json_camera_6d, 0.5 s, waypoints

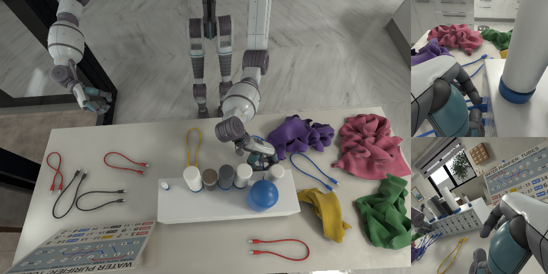R -424 -147 966, 92 20 33, 3 81 -58, 12, tips 24 36 133, 26 81 135, 9 55 93. L 244 139 896, 18 83 52, -96 25 -7, 0, tips 19 -43 132, 27 -71 136, 9 -56 79. Base. Camera 970, -5 -43 -90
{"right": {"position": [-0.424, -0.147, 0.966], "rotation": [0.382, -0.550, -0.743, 0.035, 0.811, -0.583], "gripper": 0.012, "thumb": [0.024, 0.036, 0.133], "index": [0.026, 0.081, 0.135], "middle": [0.009, 0.055, 0.093]}, "left": {"position": [0.244, 0.139, 0.896], "rotation": [0.194, 0.490, -0.850, -0.964, 0.254, -0.074], "gripper": 0.000, "thumb": [0.019, -0.043, 0.132], "index": [0.027, -0.071, 0.136], "middle": [0.009, -0.056, 0.079]}, "base": [0.000, 0.000, 0.000]}

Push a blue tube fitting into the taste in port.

{"right": {"position": [-0.420, -0.143, 0.967], "rotation": [0.386, -0.541, -0.747, 0.022, 0.815, -0.579], "gripper": 0.012, "thumb": [0.023, 0.036, 0.133], "index": [0.026, 0.081, 0.135], "middle": [0.009, 0.055, 0.092]}, "left": {"position": [0.247, 0.144, 0.895], "rotation": [0.204, 0.495, -0.845, -0.962, 0.260, -0.080], "gripper": 0.000, "thumb": [0.025, -0.059, 0.125], "index": [0.030, -0.054, 0.125], "middle": [0.009, -0.056, 0.079]}, "base": [0.000, 0.000, 0.000]}
